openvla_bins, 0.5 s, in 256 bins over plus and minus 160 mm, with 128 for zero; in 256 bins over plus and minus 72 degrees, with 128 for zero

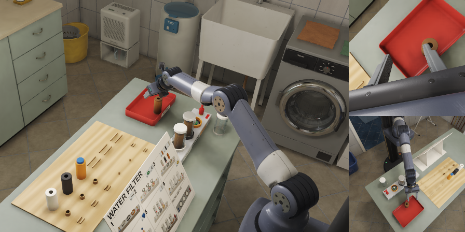R -99 -101 1758, -42 26 87, 82 -30 48, 60. Base. Camera 1198, 10 -76 -64

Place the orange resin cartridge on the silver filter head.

76 177 64 126 120 113 140 128 128 128
